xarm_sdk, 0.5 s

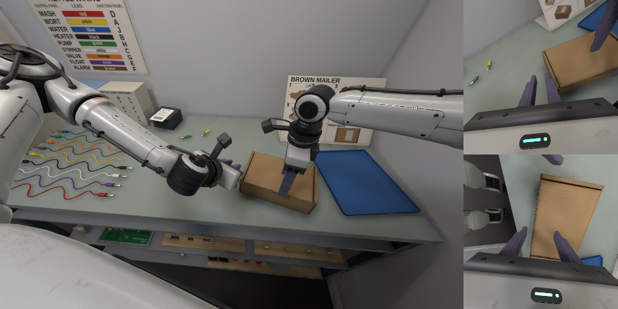R 478 -28 109, -1 0 -100, 100 0 -1, 72. L 485 143 111, 74 -9 -66, -21 -97 -10, 22. Base. Head 20 45. Camera 148 27 520, 67 24 -71, 34 -94 0
right.set_servo_cartesian([478.3, -28.0, 109.4, -179.6, 0.0, 89.9])
right.set_gripper_position(477)
left.set_servo_cartesian([485.1, 143.0, 111.3, -171.6, -48.0, -18.3])
left.set_gripper_position(147)
base.move(0.0, 0.0, 0.0)
head.move(19.9, 44.9)

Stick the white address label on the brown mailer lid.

right.set_servo_cartesian([563.0, -34.2, 153.7, -179.8, 0.2, 89.9])
right.set_gripper_position(29)
left.set_servo_cartesian([518.9, 261.0, 123.4, -142.6, -43.7, -46.0])
left.set_gripper_position(227)
base.move(0.0, 0.1, 0.0)
head.move(19.7, 44.9)
